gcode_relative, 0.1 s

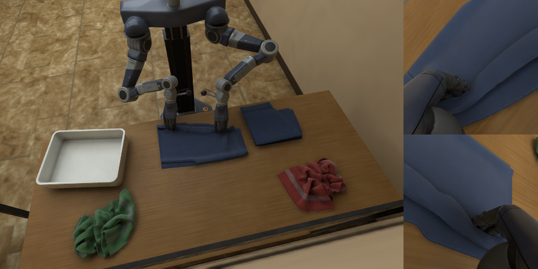R 394 -102 28, -13 4 -99, 95 -29 -14, 96, tips 15 -12 123, 21 106 124, 4 107 125, -12 107 122, -28 103 103. L 463 139 29, -13 4 -99, -95 29 14, 96, tips 15 12 123, 21 -106 124, 4 -107 125, -13 -107 122, -28 -104 102. Base. Camera 1128 -76 1079, -50 9 -86, 20 98 -1

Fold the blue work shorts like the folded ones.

T1 G91 G1 X-3.8 Y0.8 Z0.6
T2 G91 G1 X-5.0 Y1.0 Z0.5 A0.0 B0.0 C0.0 S95.7
